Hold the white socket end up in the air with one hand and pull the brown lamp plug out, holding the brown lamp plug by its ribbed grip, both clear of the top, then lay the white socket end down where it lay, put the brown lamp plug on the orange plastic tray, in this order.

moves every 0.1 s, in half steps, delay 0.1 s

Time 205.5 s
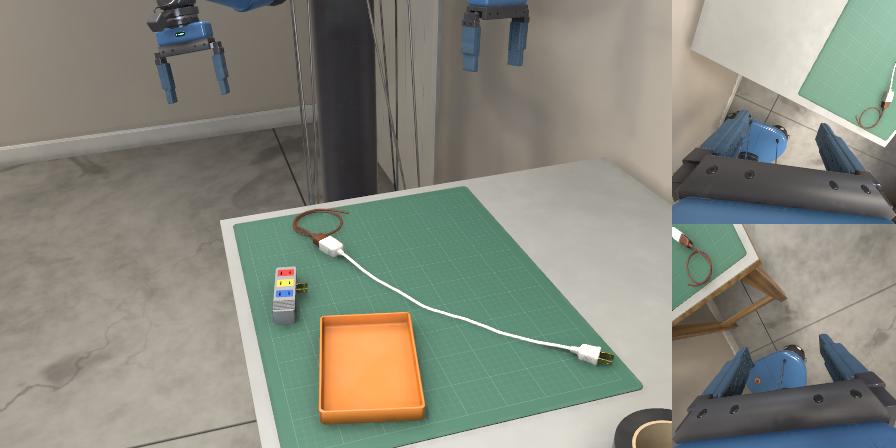C531 R432604550513596474401514505094e463570632 L566591533496599484415489449094e567560618

hold
B501500500
B504499500
B508497500
B513495500
B517494500
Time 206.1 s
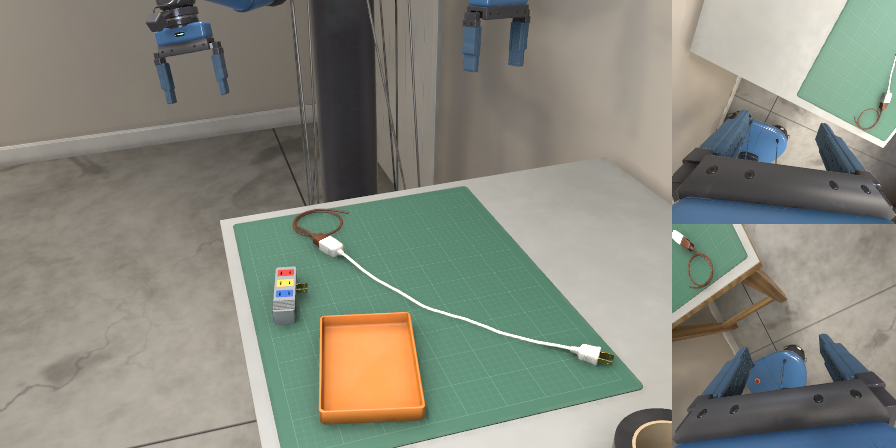C531 R432604547513596473401514505094e463570629 L566590530496599484415488449094e567560614

B520493500
B524492500
B527490500
B530489500
B532489500
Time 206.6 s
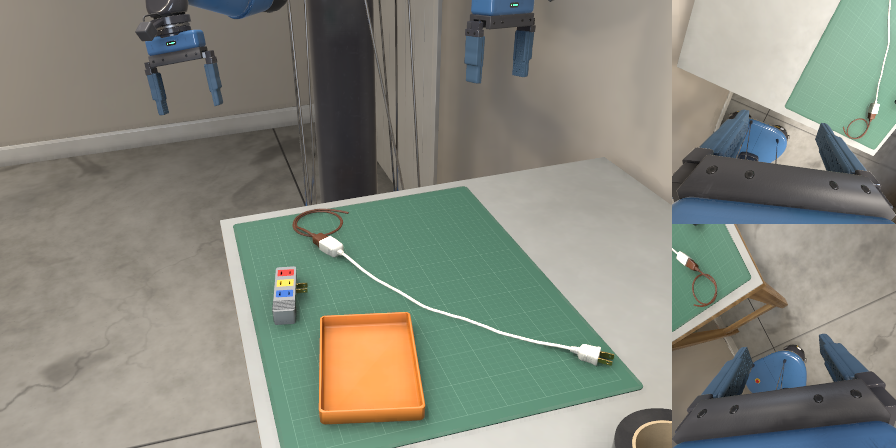C531 R431604532513596473401514505094e461570614 L565591515496599484415488449094e565560600

B534488500
B535487500
B537487501
B538487501
B539487500
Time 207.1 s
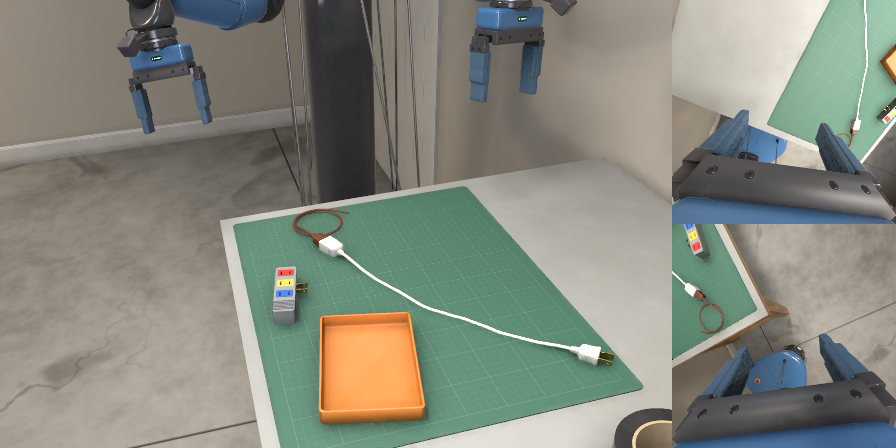C531 R429604511513596474401514505094e460570593 L563591494496599484415489449094e564560578

B538487500
B537487500
B536487500
B535487500
B533488500
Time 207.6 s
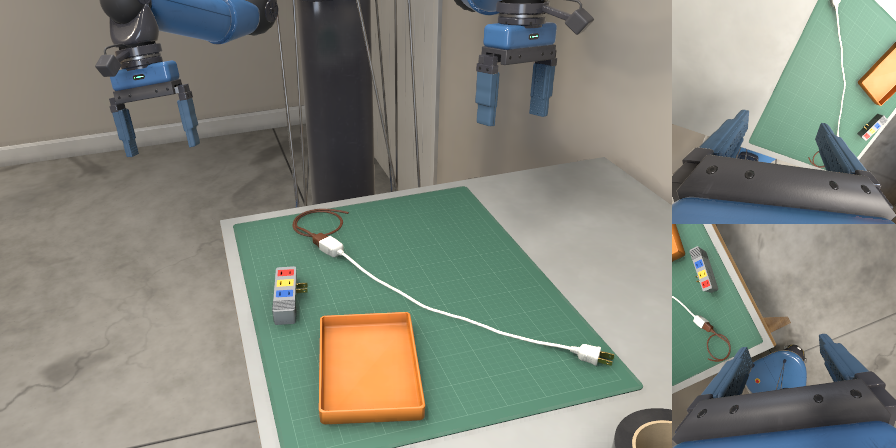C531 R427604487513596474401514505094e458570571 L561591470496599484415489449094e562560557

B531489500
B529490500
B525492500
B521493500
B518494500
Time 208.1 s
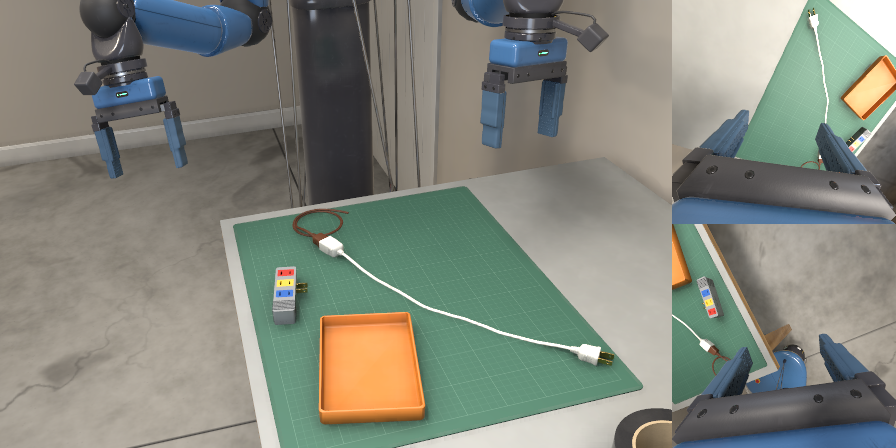C531 R426604473513596474401514505094e457570555 L560591456496599484415489449094e561560541

B515495500
B510496500
B506497500
L500498503
hold
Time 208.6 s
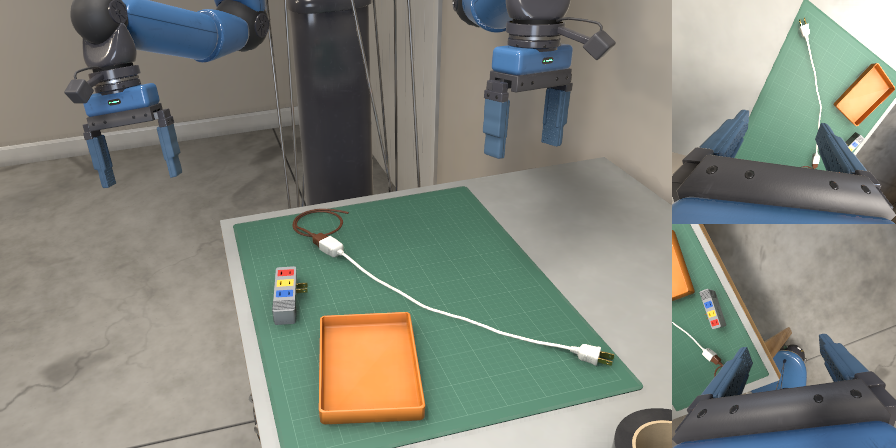C531 R426604467513596474401514505094e456570550 L560591451496599484415489449094e560560535

hold
hold
hold
hold
R501500499500498500460 L494502500501492501460
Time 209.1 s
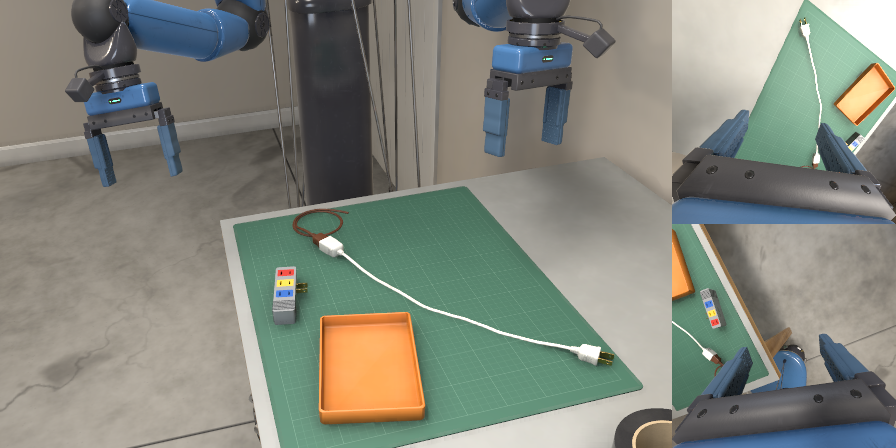C531 R426604468513596474401514505094e456570550 L560591451496599484415489449094e560560535

R504498496497496500460 L487504504503482503500
R510496493493492501460 L473510507503462506500
R516494490489488503500 L462516510504444510500
R523494483484482504467 L451518513507428510500
R530492476482476504500 L443522514509418511500
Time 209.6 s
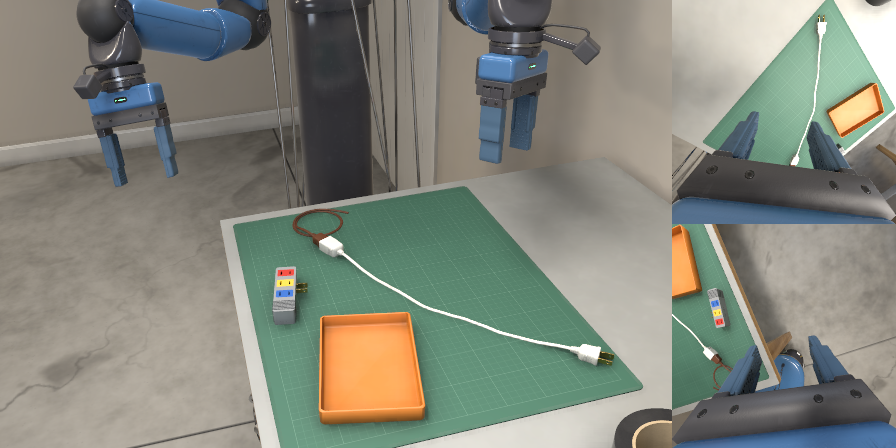C531 R429603465514594467401512494053e457570552 L551594453496599486445487418054e557561537

R535490470479472504500 L442524513509416511500
R541488467475470506500 L442524513507416510500
R544488467473466507500 L442522513507414510500
R542488469473466507500 L443522514509414508500
R542486469473468504500 L443522514509414508500
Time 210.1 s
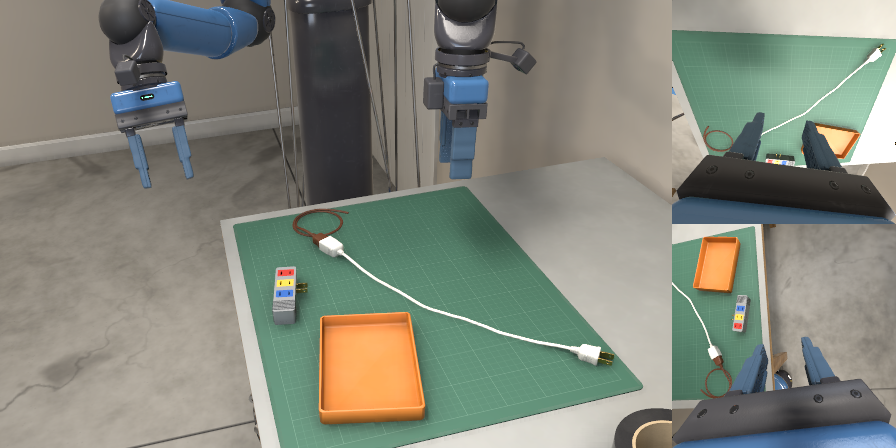C531 R441600456521585452407501463049e459569556 L535601457496600491524492403054e552561538

R544486467473466504500 L442522513507414507500
R544488467475466506500 L442522513506414506500
R545488469473466507500 L443522514507414504500
R545486469472466506500 L443522514507414504500
R545486472473466504500 L442522513507414504500
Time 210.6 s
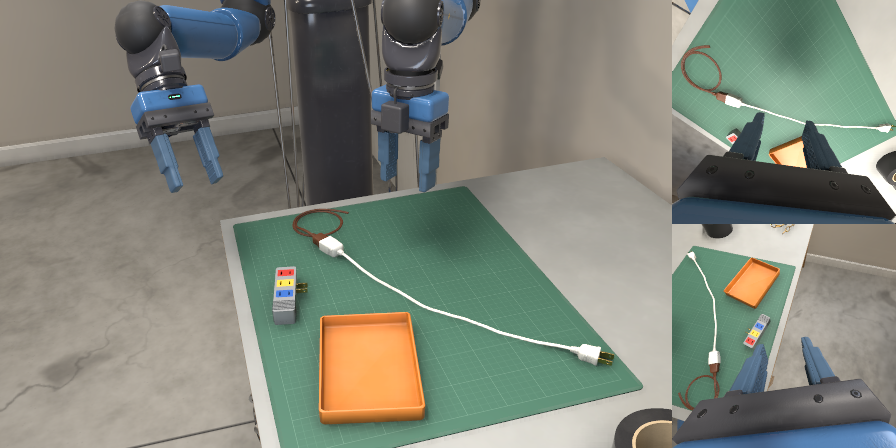C531 R453597447534573440424483437049e458569557 L519607460498600495588500452054e546561538

R544486470473468504500 L443524514506414503500
R542486472475468506500 L443522514504414501500
R540488474477470506500 L442522513504414501500
R535490479479474504500 L445522513504416501500
R528490483483480503500 L449520511503422500500
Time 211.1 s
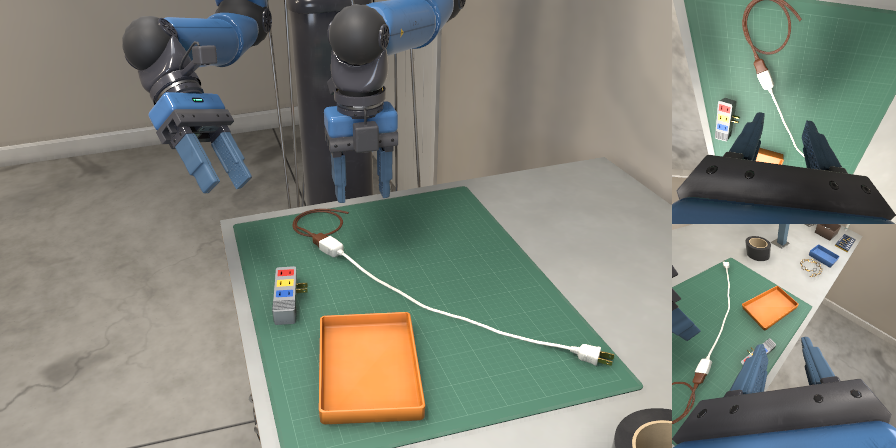C531 R465594440549561437447464424049e457570553 L503614464499600498595501531054e539558536

R520492489487486501500 L456516510503434500500
R511496494493490501500 L470510507503456500500
R506498497 L484504504500474500500
R504498499500498500500 L494502503500488500500
hold
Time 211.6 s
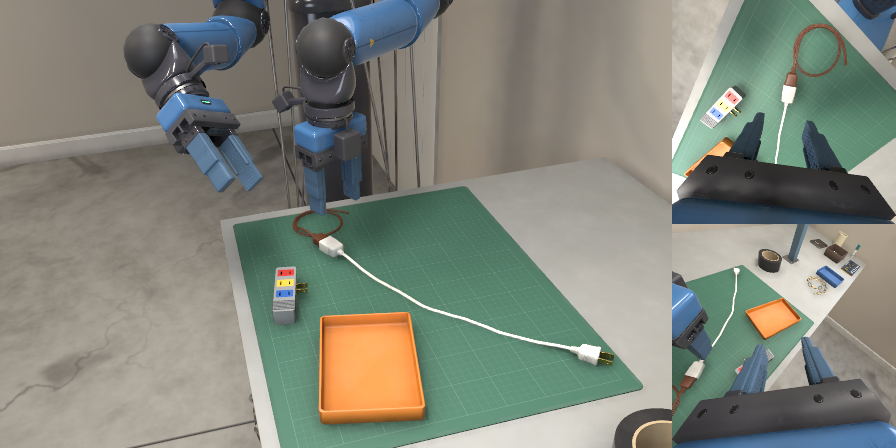C531 R468593438553557438453458422049e456570552 L496617465500600500576500565054e536556535

L500500500
hold
hold
R500510500e501510501 L500510500e500510500
R500526500e501526501 L500526500e500526500
R500540500e501538501 L500540500e500538500
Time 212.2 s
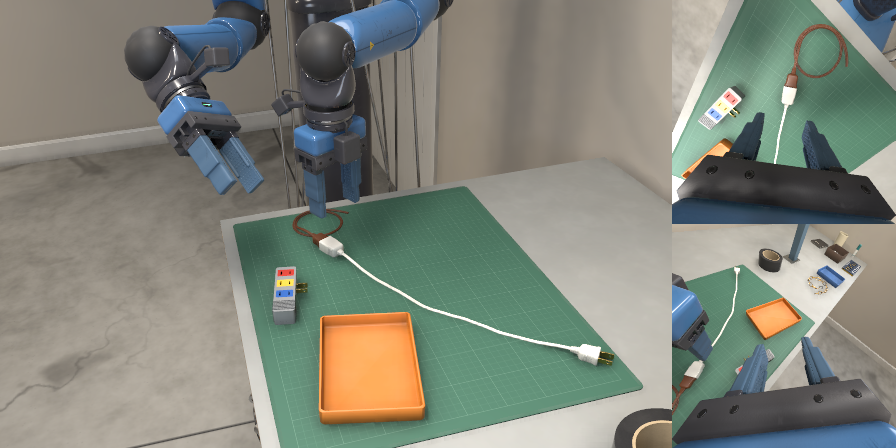C531 R468596438553557438453458422049e456572552 L496620465500600500576500565054e536559534

R500548500e500540503 L500546500e500542500
R500548500e500540503 L500548500e500540500
R500542500e501540501 L500542500e500540500
R500528500e500540500 L500528500e500540500
R500512500e500526500 L500512500e501528501
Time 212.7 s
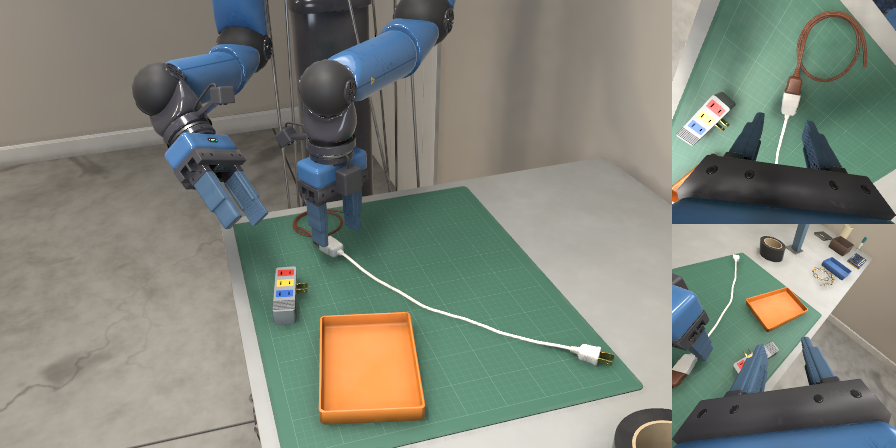C531 R468608438553557438453459422049e456584552 L496631465500600500576500565054e536570534

hold
hold
hold
hold
L497504506
L496510513
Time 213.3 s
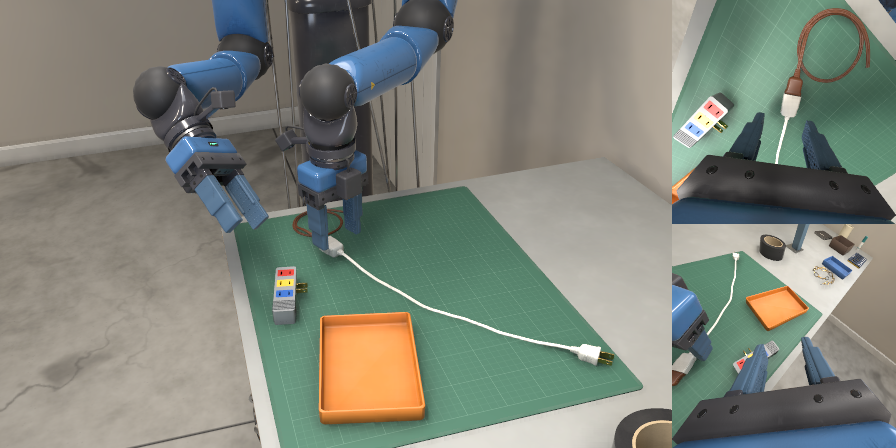C531 R468608438553557438453458422049e456585551 L496632465500600500576500565054e536571535

L494518517500502500500
L493526521
L494528514
L497528506
L499520501
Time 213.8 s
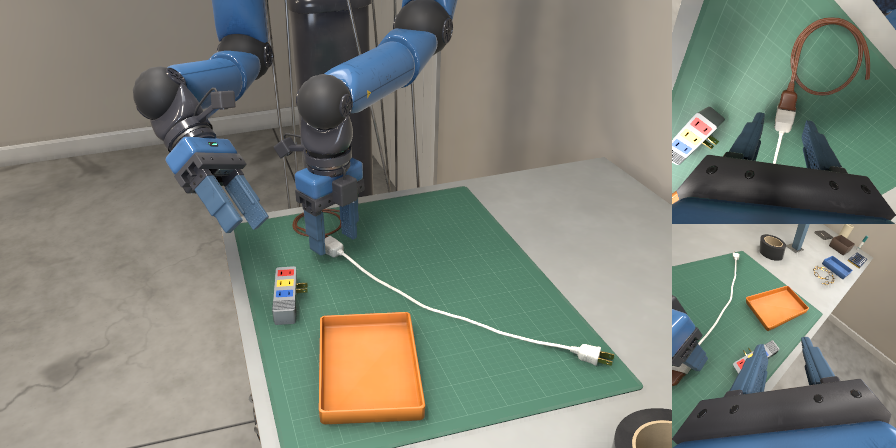C531 R468608438553557438453458422049e456585551 L494638469500600500577500564054e536573537

L500512500
hold
hold
hold
L500500500500500500460
L500500500500500500460
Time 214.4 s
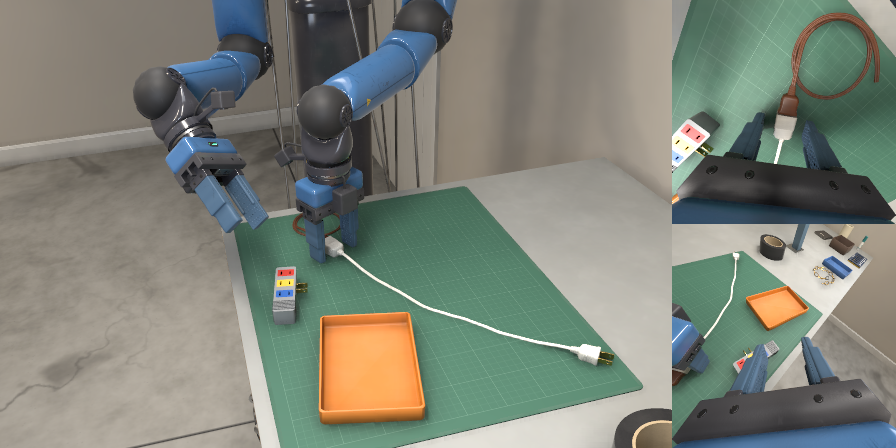C531 R468608438553557438453458422049e456585551 L494640469500600500577500564054e536573537

L500500500500500500460
hold
L500500500500500500460
L500498500500500500469
hold
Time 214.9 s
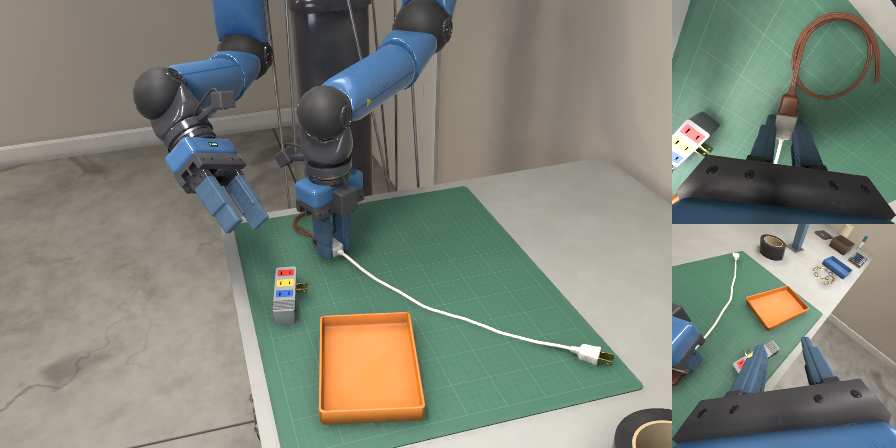C531 R468608438553557438453459422049e456585551 L494640469500600500577500564024e536573537

hold
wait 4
L499494501
R500498503 L500488500500500503500
R504498510 L500478500501500507500
R510496518500502503500 L501468499501500513500
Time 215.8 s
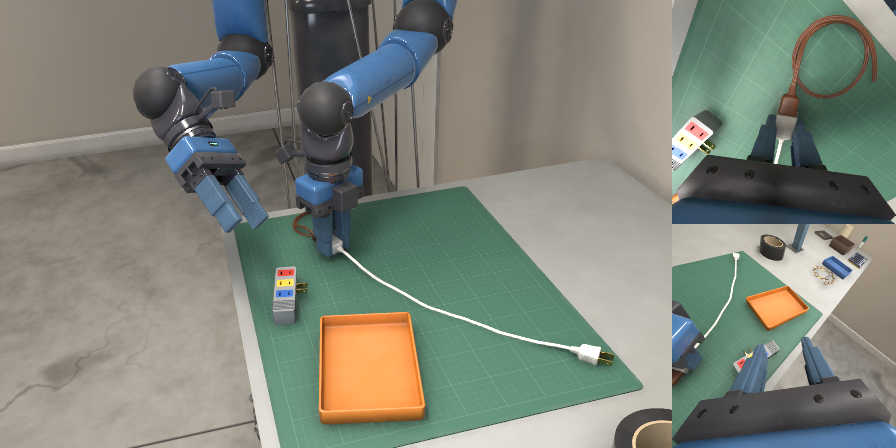C531 R468608439553557438453459422049e456585552 L494638469498600500577501564024e536573537

R523494537501506507500 L504466496501500524500
R534492554501508510500 L503470494503500537500
R540488565501508510500 L503472492504500544500
R541488569499508510500 L503472492504498544500
R543488568496506510500 L503470492504498544500
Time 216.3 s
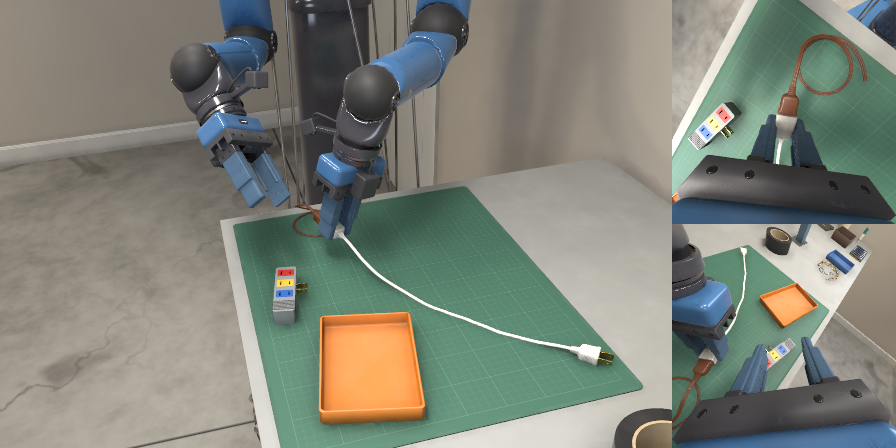C531 R477605454544562435452455425049e457582571 L495629467465594503572525565024e545576540

R543488568494506508500 L503470492503500545500
R543486568493506507500 L503470489503500545500
R543486568492504506500 L504470490504500544500
R540490562490502504500 L506468492506500542500
R537494551489500503500 L504472493504498538500
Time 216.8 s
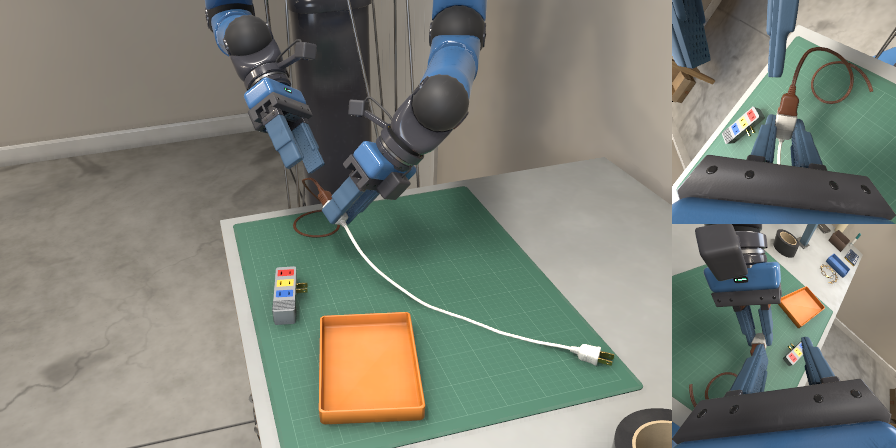C531 R488602472536560428452446431049e441574589 L496621465430571506556550566024e553577540

R530506530492500503500 L503480494503498528500
R521520507496500501500 L501490496501500516500
R513530490 L500494497
R510532482 L500498500500500503500
R510528479
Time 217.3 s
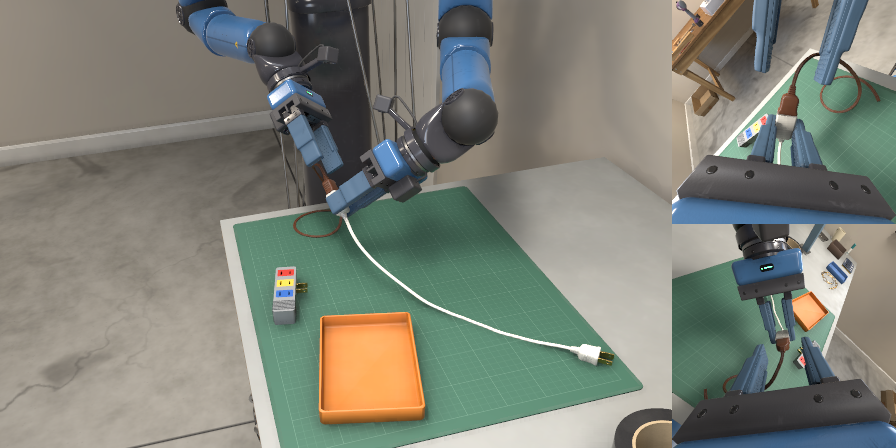C531 R494607474535557426453443433049e433573587 L496618464420560506547557567024e554577540

R511524477
R510520479
R508516480
R507510487
R504506493
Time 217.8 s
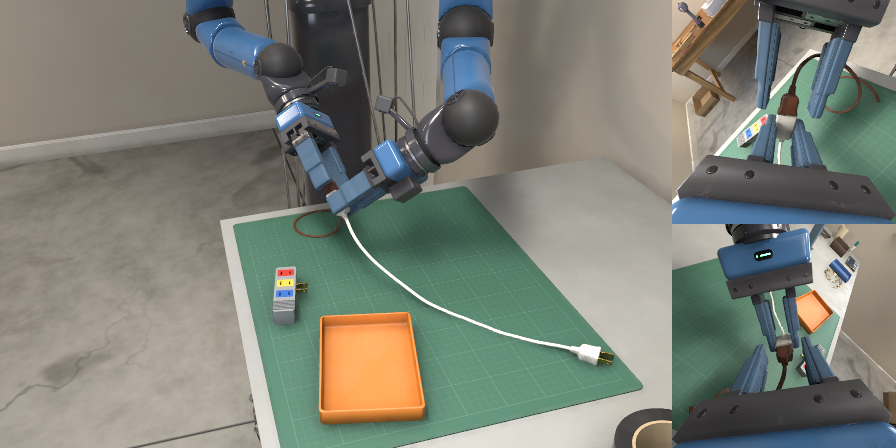C531 R497613468535557426453443433049e436576582 L496618464420559506547557567024e554577540

hold
R500500500
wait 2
R500500500500500500460
R500500500500500500460
R500500500500500500460
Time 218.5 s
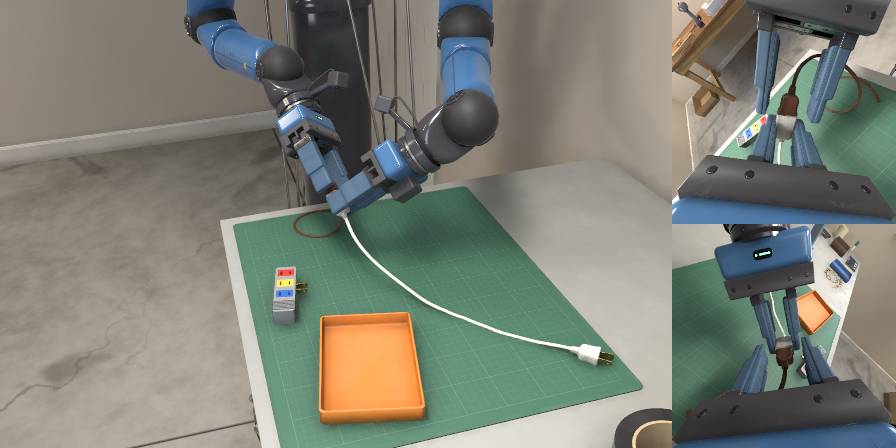C531 R497613468535557426453443433048e437577581 L497618464420559506547557567024e554577540

hold
R500498500500500500467
hold
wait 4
R499498504
R496494507
